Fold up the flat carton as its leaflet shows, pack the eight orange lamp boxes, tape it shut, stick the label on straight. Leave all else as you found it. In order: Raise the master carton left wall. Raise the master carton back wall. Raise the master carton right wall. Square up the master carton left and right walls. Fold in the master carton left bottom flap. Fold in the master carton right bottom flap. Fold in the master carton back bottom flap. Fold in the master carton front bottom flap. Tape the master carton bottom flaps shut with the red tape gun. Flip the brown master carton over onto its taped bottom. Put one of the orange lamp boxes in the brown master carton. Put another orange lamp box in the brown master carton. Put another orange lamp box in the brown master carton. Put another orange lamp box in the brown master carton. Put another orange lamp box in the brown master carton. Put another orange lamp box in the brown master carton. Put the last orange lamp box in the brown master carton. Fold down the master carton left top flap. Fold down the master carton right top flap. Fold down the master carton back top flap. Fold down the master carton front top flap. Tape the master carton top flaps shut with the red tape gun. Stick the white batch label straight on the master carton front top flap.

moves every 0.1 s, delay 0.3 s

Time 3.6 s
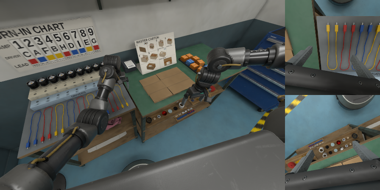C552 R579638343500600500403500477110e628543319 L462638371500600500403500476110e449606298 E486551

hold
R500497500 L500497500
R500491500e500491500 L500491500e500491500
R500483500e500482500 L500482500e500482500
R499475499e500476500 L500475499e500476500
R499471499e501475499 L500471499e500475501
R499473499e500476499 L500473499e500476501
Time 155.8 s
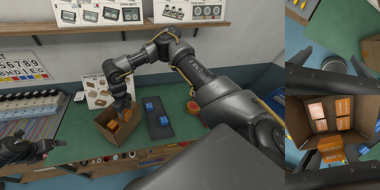C546 R474634338508600495551500586057e526539354 L390643293494595532588490546110e354546236 E471545

hold
R501500500500500500500
hold
hold
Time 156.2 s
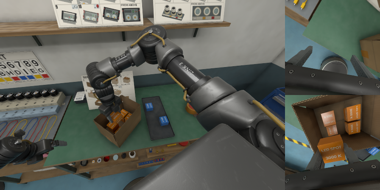C546 R462634334507600495555500583057e512538348 L390644293494594532588490546110e354546236 E471545

hold
R499518500
R500539500
R500557500
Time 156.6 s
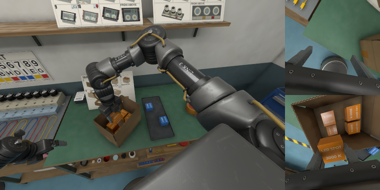C546 R462634333507600495555500583057e512538348 L390643293494594532588490546110e353546236 E471545

R500563501
R500564500
R500558500
R501544500e494530494
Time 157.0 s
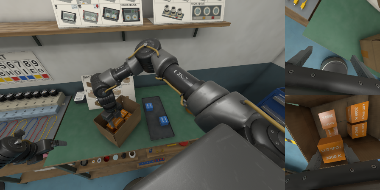C546 R462647334508600495555500583057e509548348 L390643293494594532588490546110e353546236 E471545

R501531500501500501515
R500516500
hold
hold
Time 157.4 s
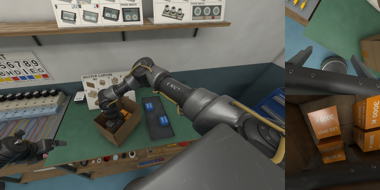C546 R462672333508600495555500583057e506565346 L390643293494594532588490546110e354546236 E471545

hold
hold
R500486500
R500471500
R500456500
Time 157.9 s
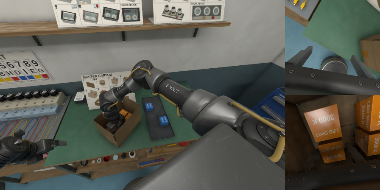C546 R462675333507600495555500583072e505568345 L390643293494594532588490546110e354546236 E471545

R501450499
R500444499
R500443500500500499500
R500448500
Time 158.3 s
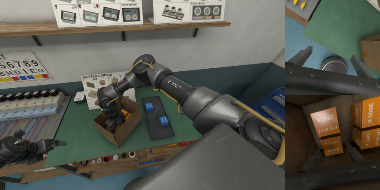C546 R462665333507600495555500583072e507560347 L390643293494595532588490546110e354546236 E471545

R501457500500500499503e505466498 L501500500500497499500
R503475504500500500500 L507501502500485493500
R505490509500500501510 L516501506501471486492
R510499518500500501500 L528503512501463483500
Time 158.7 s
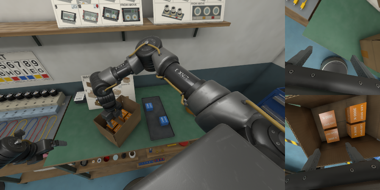C546 R462642333507600496555500583072e510545348 L390643293494594532588490546110e353546236 E471545

R514501525501500501508 L538504516500461482486e513506531
R517501529501500501500 L544505518499461482500e517505536
R518500529501500502507 L545505518498461482494e518508534
R517499527501500502500 L545506516498462482500e519512534
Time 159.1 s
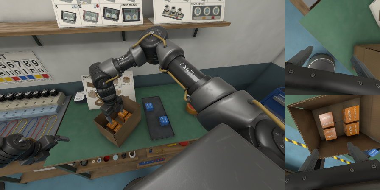C546 R464636337506600496555500583082e514539350 L396644296498595532566477572106e355548240 E471545

R517499527501500502508 L545505516497461482494e521511534
R516501527501500501500 L544505517496461482500e522511533
R516502528501500501505 L545504518496461482496e522513530
R516505527501500501500 L545505517495461482500e522515527
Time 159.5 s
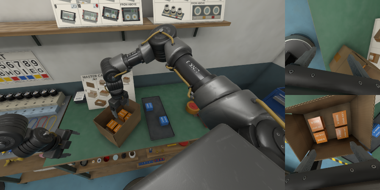C546 R471636348504600497555500583097e523538353 L413646302505595531512469594090e362551254 E471545

R515508525501501502500 L542504516494461482500e521513524
R512509519 L533504512493461482500e517513516
R508506513502500501500 L523502508493464484500e509513508
R503502506 L511501504495477490500
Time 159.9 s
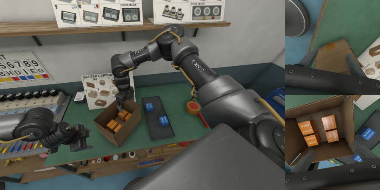C546 R477637359502600499555500583110e530539355 L431648309512595530454479586080e372556266 E471545

L503501500498491496500
L499499500500498499500
hold
hold
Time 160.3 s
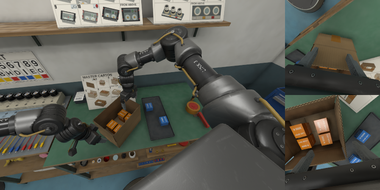C546 R481640365501600500555500583110e534540356 L442650313518594528418499557080e376561271 E471545

R502500499 L501489500499501499489
R503500498 L501476500497501498466
R506499497 L500459509496500498500
R509498496499500501500 L501452520496500498460
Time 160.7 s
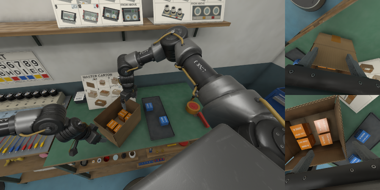C546 R481639366501600501555499583110e534540357 L442649313519594528416500555080e376561271 E471545

R511498496 L503465541496501498468e517471514
R511500497 L503486559495501498460
R510500497 L503506567495500498500
R510500498 L501517564496500498500
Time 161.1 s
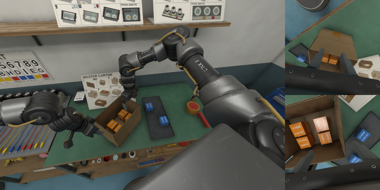C546 R483639365500600500555500583110e537540357 L442635317522595524417505555040e377551271 E471545

R508499497 L501519549497500499500
R505502497 L501517532497500499500
R503515497 L500525515
R502528498 L499533506
